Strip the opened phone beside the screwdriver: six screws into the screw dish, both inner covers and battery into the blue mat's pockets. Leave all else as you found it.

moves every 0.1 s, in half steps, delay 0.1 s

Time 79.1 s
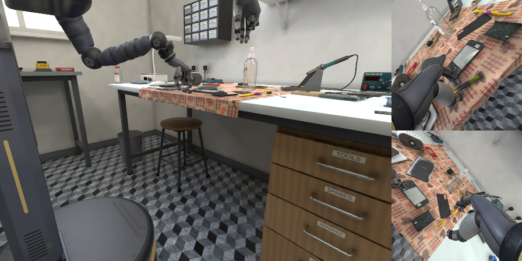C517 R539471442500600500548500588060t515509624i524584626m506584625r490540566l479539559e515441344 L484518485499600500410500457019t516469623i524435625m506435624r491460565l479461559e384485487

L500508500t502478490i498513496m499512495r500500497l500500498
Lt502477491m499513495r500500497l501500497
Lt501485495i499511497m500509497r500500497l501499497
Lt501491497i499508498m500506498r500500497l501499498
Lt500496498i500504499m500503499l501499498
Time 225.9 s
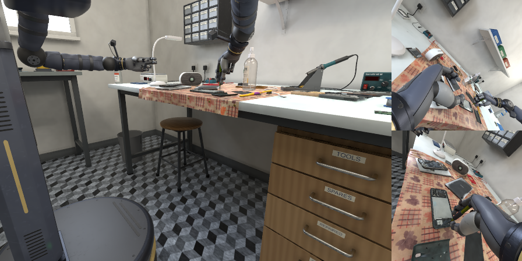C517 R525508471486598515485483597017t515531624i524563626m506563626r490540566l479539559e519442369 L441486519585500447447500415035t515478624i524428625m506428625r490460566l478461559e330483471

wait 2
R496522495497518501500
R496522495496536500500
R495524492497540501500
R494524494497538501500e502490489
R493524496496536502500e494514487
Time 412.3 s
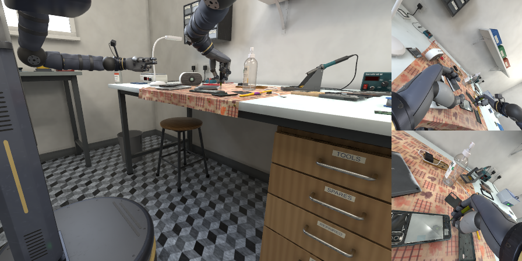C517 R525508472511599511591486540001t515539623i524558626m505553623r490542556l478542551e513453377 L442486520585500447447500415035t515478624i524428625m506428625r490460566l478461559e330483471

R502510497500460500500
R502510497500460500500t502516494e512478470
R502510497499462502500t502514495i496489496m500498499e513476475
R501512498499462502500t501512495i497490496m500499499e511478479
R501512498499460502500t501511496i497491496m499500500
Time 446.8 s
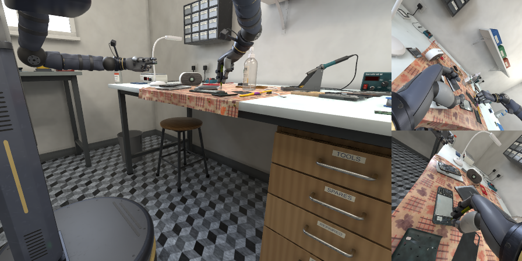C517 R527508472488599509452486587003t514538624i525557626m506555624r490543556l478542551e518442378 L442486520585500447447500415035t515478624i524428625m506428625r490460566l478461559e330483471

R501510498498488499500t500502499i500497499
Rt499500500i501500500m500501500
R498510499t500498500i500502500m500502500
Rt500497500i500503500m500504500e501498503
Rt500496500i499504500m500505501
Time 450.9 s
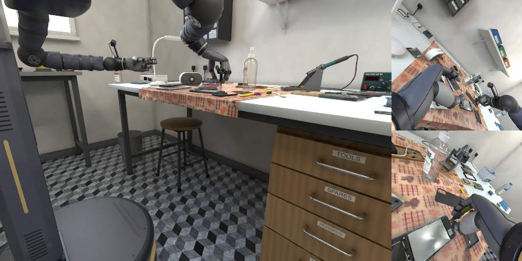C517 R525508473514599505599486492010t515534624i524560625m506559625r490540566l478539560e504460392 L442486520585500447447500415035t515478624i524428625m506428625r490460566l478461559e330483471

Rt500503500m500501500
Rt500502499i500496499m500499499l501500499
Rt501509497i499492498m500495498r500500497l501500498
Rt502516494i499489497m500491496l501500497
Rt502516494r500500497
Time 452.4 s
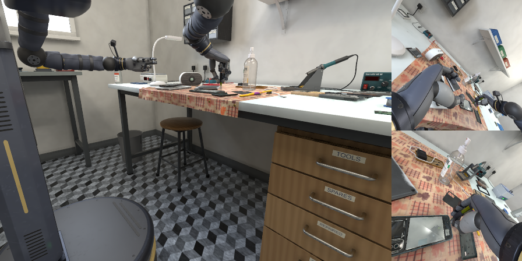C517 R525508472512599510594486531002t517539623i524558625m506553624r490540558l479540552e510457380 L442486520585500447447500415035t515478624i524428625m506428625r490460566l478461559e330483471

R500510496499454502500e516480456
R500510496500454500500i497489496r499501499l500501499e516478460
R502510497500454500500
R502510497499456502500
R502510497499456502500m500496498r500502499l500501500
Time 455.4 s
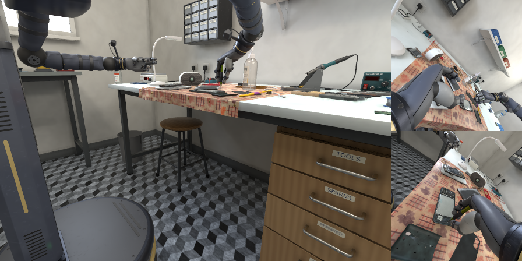C517 R527508472488599509446486583011t516535624i524563626m506558624r490543556l478542551e517442382 L442486520585500447447500415035t515478624i524428625m506428625r490460566l478461559e330483471

R499512497498536499500i500499500m500502501l500499503e508492458
R497512493497566501500t500498501m501502501r500498507l501498506e516478432
R495510492499564502500r500500504l500499504e514474442
R496510495500546500500r500500504e511470472
R497512498500536500500m500501500r500500502l500500502e513462491
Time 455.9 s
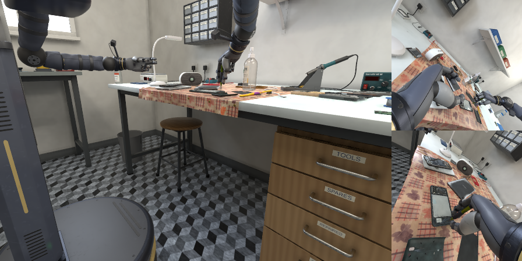C517 R527508472492599512480486597015t515532624i524562626m506561625r490541562l478540556e520438371 L442486519585500447447500415035t515478624i524428625m506428625r490460566l478461559e330483471

R497512498500532500500r500500502e512460500
R498512496497532501500r500500502e508468503
R496512495497530501500l501500501e502490497
R493512496499532502500r500499501e495522485
R494512498499538502500r500499501e485556476
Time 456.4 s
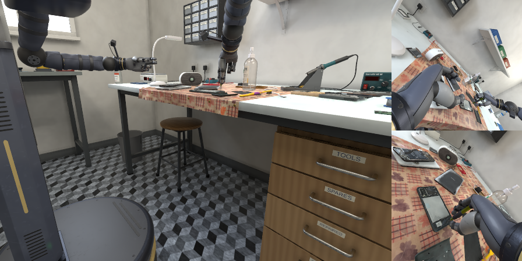C517 R527508472496599514511486598016t515531625i524562626m506562625r490541565l478540558e522429370 L442486520585500447447500415035t515478624i524428625m506428625r490460566l478461559e330483471

R497512498498542499500l500499501e479568477
R499512497498544499500e478562486
R499512497500546500500
R497512501500564500500
R496512502497586501500e468564542
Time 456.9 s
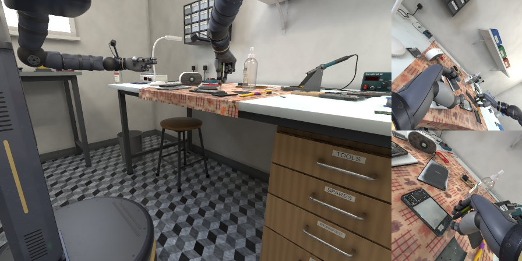C517 R526508472501599515547486587016t515531625i524562626m506562625r490540566l478539559e518444365 L442486520585500447447500415035t515478624i524428625m506428625r490460566l478461559e330483471

R496512502497598501500e466560568
R495512504498600499500e461554587
R494510506498600499500e455546599
R495510504498594499500e451536602
R496510502497560501500
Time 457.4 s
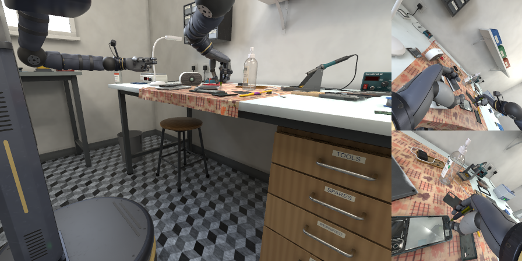C517 R525508473512599509597486519016t515532625i524562626m506562625r490540566l478539560e508458383 L442486520585500447447500415035t515478624i524428625m506428625r490460566l478461559e330483471

R497510501497524501500
hold
hold
hold
hold
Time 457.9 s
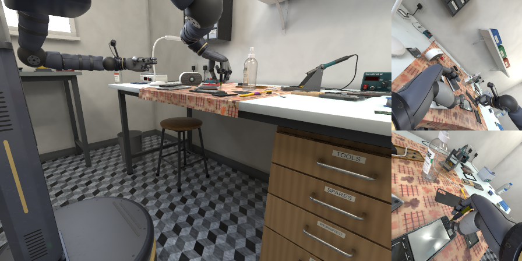C517 R525508473515599505599486492016t515532625i524562626m506562625r490540566l478539560e504460392 L442486519585500447447500415035t515478624i524428625m506428625r490460566l478461559e330483471

hold
hold
hold
Rt500506500i500494500m500495500
hold
Ri499494499m500495500
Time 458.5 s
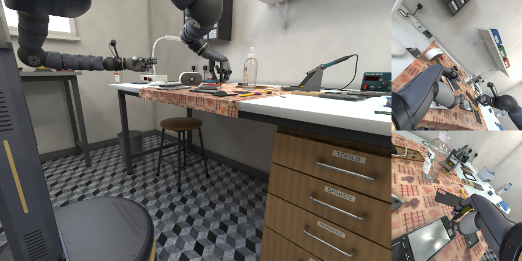C517 R525508473515599505599486492011t516534625i524560626m506560625r490540566l478539560e504460392 L442486520585500447447500415035t515478624i524428625m506428625r490460566l478461559e330483471

Rt500503499i499497499m500499500
R499510497499496502500t500509497i498494498m500497498r500501498l501501499
R499510497499490502500t501516494i498492497m499494497r500500497l501500497
R499510497499482502500t501516493i498491496m499493496l501500497
R499510497499474502500t502517493i498490496r500500497l501500497
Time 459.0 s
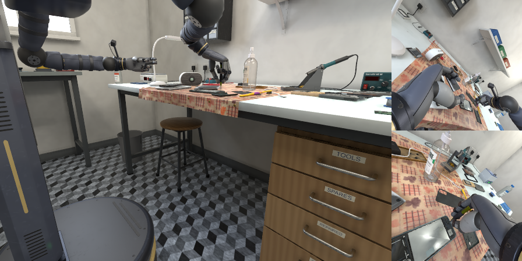C517 R525508473514599506599486497004t515538624i524557626m506557625r490540564l479539558e504460391 L442486520585500447447500415035t515478624i524428625m506428625r490460566l478461559e330483471

R500510496499468502500t502518493i498489496m500492496r500500497l501500497
R502510494500460500500m500493497r500500497
R503510495500456500500t501518493r500500497l500500498e523482450
R503510495499454502500r500500497l500500498
R503510495499454502500
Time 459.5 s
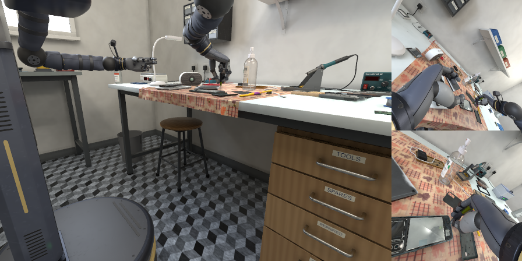C517 R525508473512599510594486531003t516538624i524556625m506556624r490540560l479539554e509457381 L442486520585500447447500415035t515478624i524428625m506428625r490460566l478461559e330483471

R503510495499456502500
R503510495499456502500t500518493r500501498l500501499
R503510495500454500500
R503510495498454499500e516472468
R503510495497454501500r499501499l500501499e516468475
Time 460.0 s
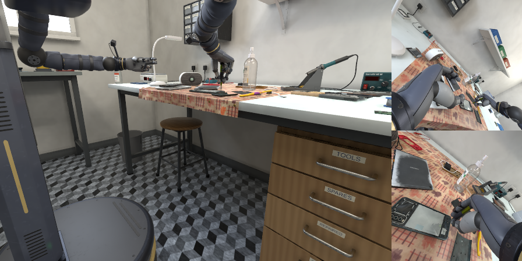C517 R526508472507599514573485567002t516538624i524556625m506556624r491541557l479540552e514452370 L442486520585500447447500415035t515478624i524428625m506428625r490460566l478461559e330483471

R505510496499456502500e516468479
R505510496499456502500
R504512498499454502500m500495498r500502499l500501500
R504512498499454502500
R503512495498456499500
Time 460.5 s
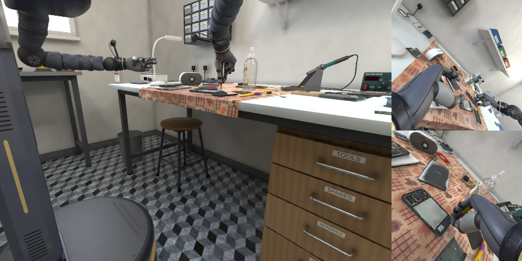C517 R526508472500599515538486591002t515538624i524556625m506556624r490542556l478541551e518442365 L442486520585500447447500415035t515478624i524428625m506428625r490460566l478461559e330483471

R505512496498460499500t501517494i498491497
R507512497499462502500e510468518
R507512497499464502500e501494513
R506512499498464499500t500515495m500495498
R503512499498462499500t499513495m500496498
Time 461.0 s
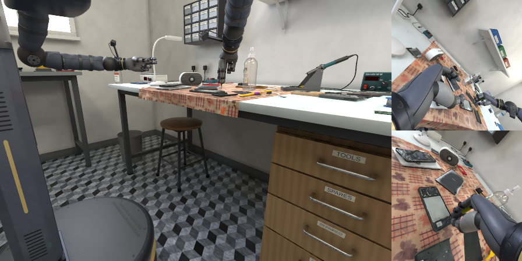C517 R527508472495599514503486599002t516539624i524556626m506556624r490543556l478542551e521433368 L441486520585500447447500415035t515478624i524428625m506428625r490460566l478461559e330483471

R503512499497458501500t499511496i498492497m500497499
R503512499499454502500t499510496i498493497m500498499
R503512499500454500500t499509497i498494498
R503510499500458500500t499508497
R503510499500464500500t499511496i498493497
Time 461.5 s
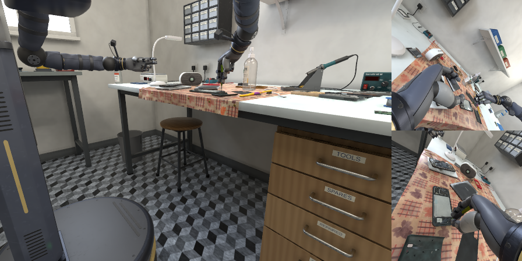C517 R527508472490599511464486592003t515538624i524557626m505556624r490543556l478542551e519441374 L442486520585500447447500415035t515478624i524428625m506428625r490460566l478461559e330483471

R502510501498470499500m501497499
R502510501498478499500
R502510501500486500500t500505498i499497499m500498499
Rt501500500i500500501m499500500
Rt500498500i500502500m499502500
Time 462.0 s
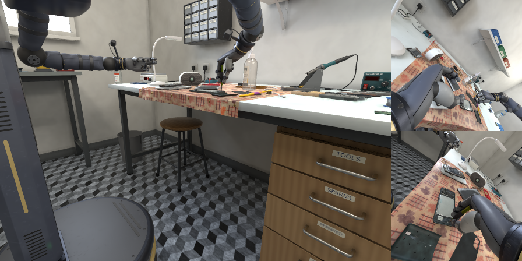C517 R527508472488599509446486583004t515537624i524556625m506557624r490543556l478542551e517443382 L442486520585500447447500415035t515478624i524428625m506428625r490460566l478461559e330483471

Rt500497500i500503500m500503500
Rt500496500i500504500m500505500
Rt500497500
Ri500503500m500501500r500500501l500500501
Rt500498500m501500500r500498504l501498503
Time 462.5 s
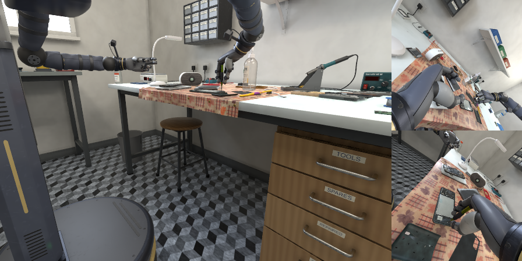C517 R527508472488599509445486583013t515533624i524561626m505562625r490543556l478542551e517443382 L442486520585500447447500415035t515478624i524428625m506428625r490460566l478461559e330483471

R499510497497520501500r500499503l500499503e506494475
R499510494497554501500m501501501r500498506l501498505e515486440
R497510493498568499500m500501501r500499505e516476432
R495510492500556500500r500500504l500500503e515468455
R495510497500540500500r500500502l500500502e511466479
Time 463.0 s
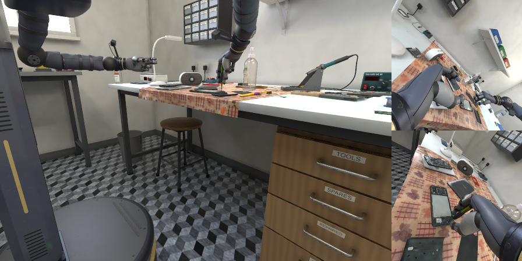C517 R527508472492599512479487597016t515532624i524563626m506562625r490540563l479539557e519439373 L442486519585500447447500415035t515478624i524428625m506428625r490460566l478461559e330483471

R497510498500534500500r500500502l500500502e510468492
R497510498499534502500e510464499
R496510495499532502500r500500502e506480499
R493510496499532502500e498510492
R494512498499536502500e489542481
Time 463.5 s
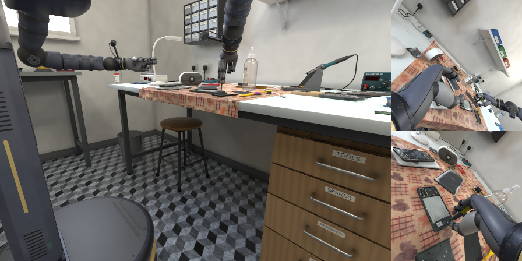C517 R527508472496599514511486598016t515531624i524563626m506562625r490540566l478539559e522430369 L442486520585500447447500415035t515478624i524428625m506428625r490460566l478461559e330483471

R497510498498540499500e480566475
R499510497498544499500
R501510498500544500500
R497512501498556499500
R494510501497578501500
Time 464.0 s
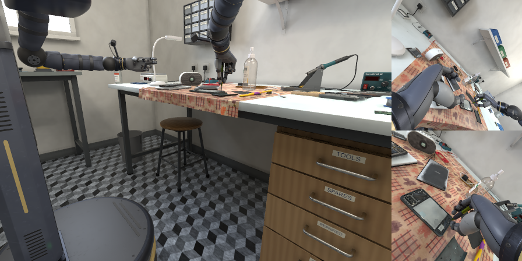C517 R526508472502599515548486586016t515531624i524563626m506562625r490541566l478539559e518443365 L442486520585500447447500415035t515478624i524428625m506428625r490460566l478461559e330483471

R494510501500594500500e467562555
R495510504500600500500e464554579
R496510507498600499500e457548596
R497510505497598501500e449540605
R496510502497576501500e456526583
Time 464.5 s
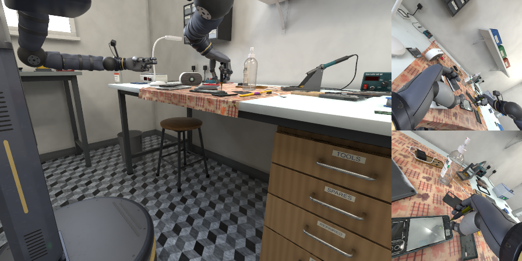C517 R526508473512599509598486517016t515531624i524563626m506562625r490541566l478539559e509458381 L442486520585500447447500415035t515478624i524428625m506428625r490460566l478461559e330483471

R496510500498538499500
R498510499
hold
hold
hold
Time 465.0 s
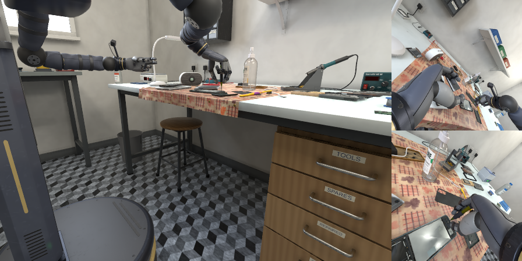C517 R525508473515599505599486492016t515531624i524563626m506562625r490541566l478539559e503461392 L442486519585500447447500415035t515478624i524428625m506428625r490460566l478461559e330483471

hold
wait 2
R503510499
R507510500496500502500
hold
hold
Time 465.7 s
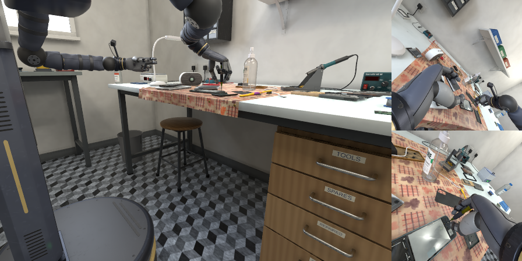C517 R526508473515599504599486492016t515531624i524563626m506562625r490541566l478539559e503461392 L442486520585500447447500415035t515478624i524428625m506428625r490460566l478461559e330483471

hold
Rt500504500i500494500m500495500
hold
Rt500504500i500494499m500495499
Ri499497499m500499499
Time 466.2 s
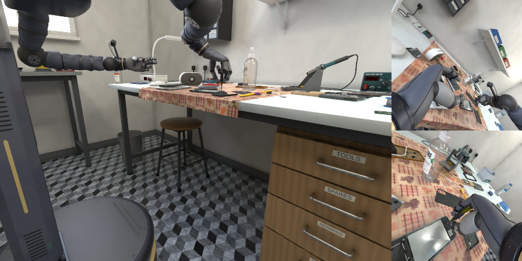C517 R526508473514599504599486492010t515534624i524559626m506559626r490541566l478539559e503461393 L442486520585500447447500415035t515478624i524428625m506428625r490460566l478461559e330483471

Rt501504499i499496499m500497499r500500499
Rt501511496i498493497m500494497r500500497l501500498
Rt502517493i498489496m499491496
Rr500500497l501500497
Rt502516494i498489496r500500497
Rr500500497l500500498
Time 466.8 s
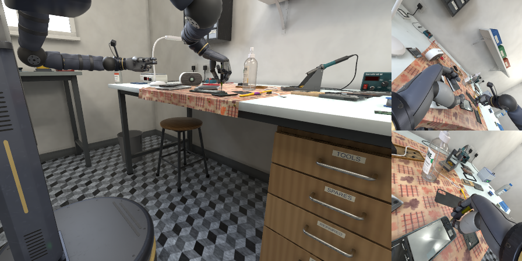C517 R526508473515599504599486492003t515538623i524557625m505555624r490540563l479539557e503461393 L442486520585500447447500415035t515478624i524428625m506428625r490460566l478461559e330483471

Ri497489496r500500497l500500498
Rt502516494m500493497r500500497l500501498
hold
Ri497489496r500501497l500501498
hold
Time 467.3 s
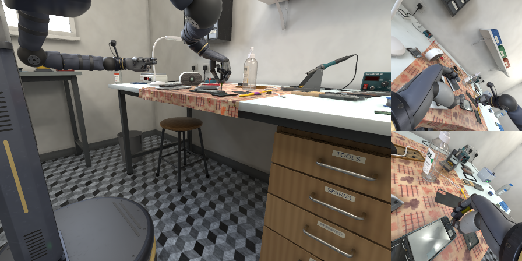C517 R526508473514599504599486492002t515538623i524556625m505554624r490540559l479540554e503461393 L442486520585500447447500415035t515478624i524428625m506428625r490460566l478461559e330483471

R500508500
R502502501i497488495r499501499l500501499
R502498501
R502496501
R502494501t501517494r500501499l500500499
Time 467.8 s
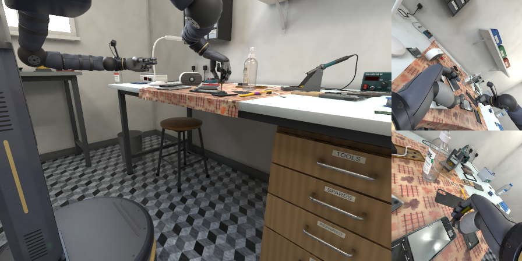C517 R526508473514599504599486492002t515538623i523556626m505554624r490542557l478542552e503460393 L442486520585500447447500415035t515478624i524428625m506428625r490460566l478461559e330483471

hold
hold
Rt501516494i498489496m501495498
Rt501515494r500501500
Rt500514495i498490496m501495498
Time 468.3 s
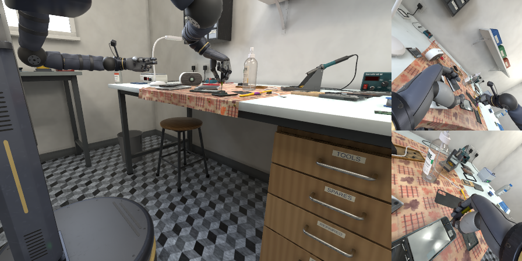C517 R526508473514599504599486492002t515538624i523556626m505554624r490543556l478542551e504460393 L442486520585500447447500415035t515478624i524428625m506428625r490460566l478461559e330483471

Rt500509497i498492497m500497499
Rt499506498i499494498m500498499
Rt499506498m500499499
hold
Rt500506498l501500501
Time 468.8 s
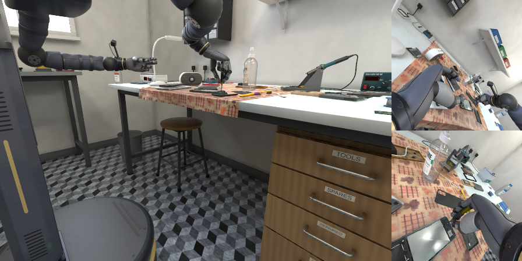C517 R526508473514599504599486492004t514537624i524556626m506555625r490543556l478542551e504460393 L442486520585500447447500415035t515478624i524428625m506428625r490460566l478461559e330483471

Rr500499501
Rm500497499
Rt501508498i498494498
Rm500496499r500501499l500500499
R498500499500492500500
R498500499501478498500
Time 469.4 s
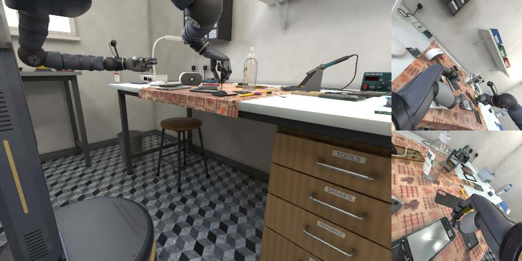C517 R526508473514599504599486492004t514537624i524556626m506556625r490543557l478541551e504460393 L442486520585500447447500415035t515478624i524428625m506428625r490460566l478461559e330483471

R499498497501470498500t501506498m500498499
R499498497501468498500t501505499i499495498r500499501l500500501
R500500500500468500500t501504499m500499499
R500500500502470501500t501503499r500499502l501499502e519486467
R501498498503470499500i498496499r500499502l501499502
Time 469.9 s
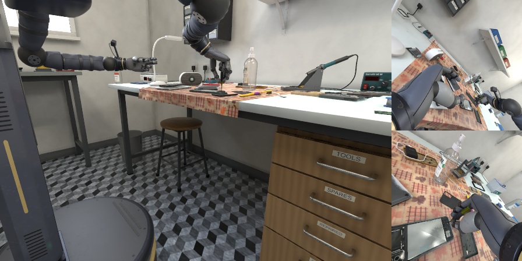C517 R526508473514599507597485518004t514536624i525556626m506556625r490543557l478541551e507459385 L442486520585500447447500415035t515478624i524428625m506428625r490460566l478461559e330483471

R501498498501468498500r500499502l501499502
R501498498501468498500t501506498
R501498498503470499500t501507498i499495498m500498499
R501500498502478501500r499501499l500501499
R500500500500490500500
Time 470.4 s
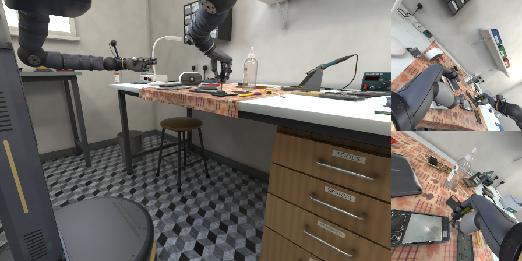C517 R527507473511599513588484545005t515536624i524556626m506556625r490541559l479540554e511455375 L442486520585500447447500415035t515478624i524428625m506428625r490460566l478461559e330483471

Rt502508498i499494498r500501498
Rm500497499r500501498l500501499
Rl500501498
hold
Rt501507498m500498499r500500499
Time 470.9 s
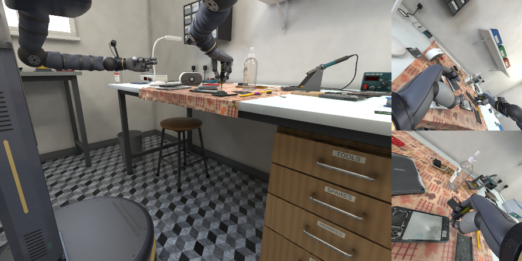C517 R526507473511599513585484549004t515536624i524556626m506555625r490543557l478542552e512455374 L442486520585500447447500415035t515478624i524428625m506428625r490460566l478461559e330483471

Rt501506498i498495498
Rt501505498r500500501l501499501
Rr500499501
Rt501506498r500499502l501499502
Rt502509498i499494498m500497499r500500501l500500501
Rt502512496i499493497m500496498r500501499l500501500
Rl500501499
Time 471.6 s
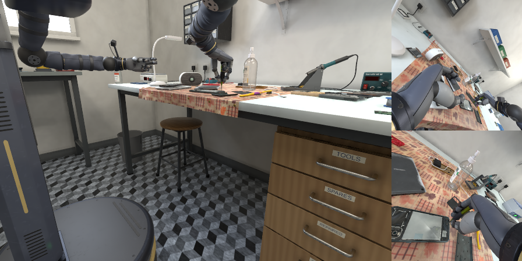C517 R527507473511599513586484549004t515536624i524556626m506555625r490542558l478541553e512455374 L442486520585500447447500415035t515478624i524428625m506428625r490460566l478461559e330483471

Rt502510497
R498500499i498493498l500500499
Rr500500499
R498500499
R498502499
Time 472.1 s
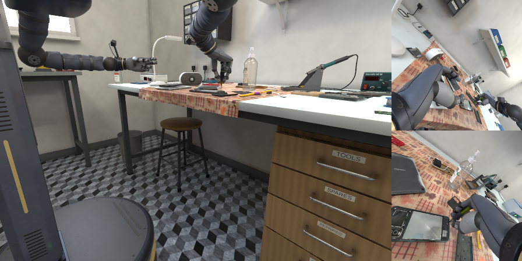C517 R526508473511599513586484549004t515536624i525555626m507555625r490543556l478542551e512455374 L442486520585500447447500415035t515478624i524428625m506428625r490460566l478461559e330483471

Rt501509497m499497498
Ri498494498m499498499
Rt501508498
Rt502508498m500498499
hold
hold
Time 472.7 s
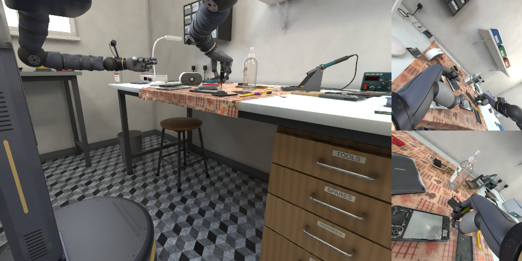C517 R526508473511599513586484549004t515536624i524556626m506555625r490543556l478542551e512455374 L442486520585500447447500415035t515478624i524428625m506428625r490460566l478461559e330483471

hold
hold
Rt501507498
R500502500
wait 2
R501504498
hold
R500504500
Rt502508497
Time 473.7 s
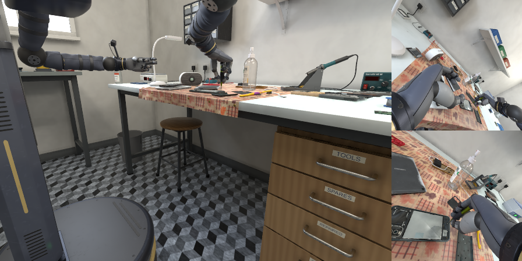C517 R526508473511598513586484549004t515536624i524556626m506555625r490543556l478542551e512455374 L442486520585500447447500415035t515478624i524428625m506428625r490460566l478461559e330483471

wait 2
Rt502511497i498492497m500496499
Rt502514495i497491496m500495498
Rt502515495i497490496
Rt502514495
hold
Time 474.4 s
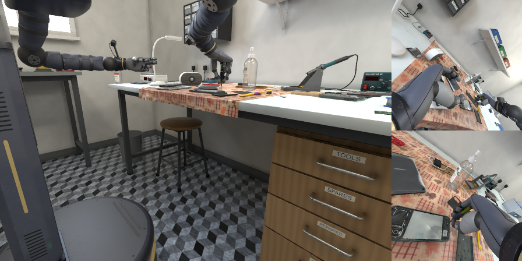C517 R526508473511598513586484549003t515537624i523556626m506555625r490543556l478542551e511455374 L442486520585500447447500415035t515478624i524428625m506428625r490460566l478461559e330483471

R501504498
hold
R500502500
R498500499
hold
Rt502511497i499492497m500497499
R500502500t501509497i499493497m500498499
R500504500
Rt501508498
